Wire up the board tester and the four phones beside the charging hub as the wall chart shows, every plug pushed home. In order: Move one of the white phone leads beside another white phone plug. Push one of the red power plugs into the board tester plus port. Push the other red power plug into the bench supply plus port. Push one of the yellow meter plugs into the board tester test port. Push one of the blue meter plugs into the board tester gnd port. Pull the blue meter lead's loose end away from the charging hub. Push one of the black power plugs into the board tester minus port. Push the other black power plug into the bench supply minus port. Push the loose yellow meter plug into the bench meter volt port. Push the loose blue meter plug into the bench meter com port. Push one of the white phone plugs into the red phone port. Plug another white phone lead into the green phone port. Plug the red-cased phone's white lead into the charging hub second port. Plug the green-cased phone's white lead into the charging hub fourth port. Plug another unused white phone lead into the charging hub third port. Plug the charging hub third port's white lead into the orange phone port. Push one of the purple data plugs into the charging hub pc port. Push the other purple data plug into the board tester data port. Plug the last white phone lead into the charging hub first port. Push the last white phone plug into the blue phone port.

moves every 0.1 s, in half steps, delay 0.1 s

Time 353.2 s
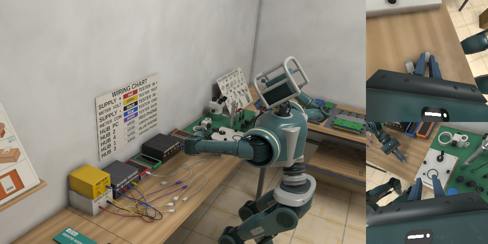C525 R619710762433574495493500600026e714709739 L563767714557574535552500415012e519707624

L473420489498482500500e484442467
Re500498500 L465410490500464500500e483422450
L454402484500452500500
L443398476500446500500
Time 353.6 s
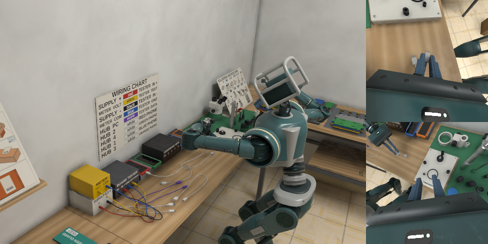C525 R619710762433574495493500600026e714708739 L557751712552574542563500423012e516695617

L433410464500444500500
L425426454500444500500
L415440442498442500500
L408450433498440500500e525438405
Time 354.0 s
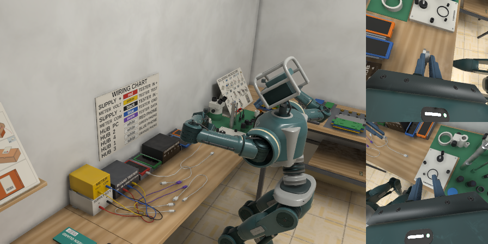C525 R619710762433574495493500600026e714708739 L543731704530574560589500455012e516677598

L406462426500440502500
L404474422500440502500
L407496418498440500500
L413518419498438500500e519514430
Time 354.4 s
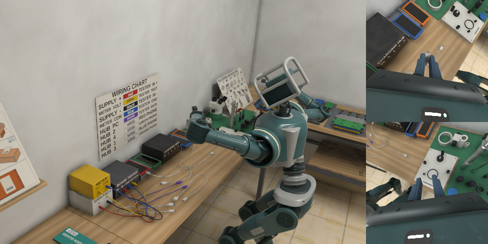C525 R619709762433574495493500600026e714709740 L524722688501574567600500498012e522667578

L419544420498438502500e509542441
L423566421498438502500e503556450
L430580428500438500500e499552469
L438584440500440500500e493546493
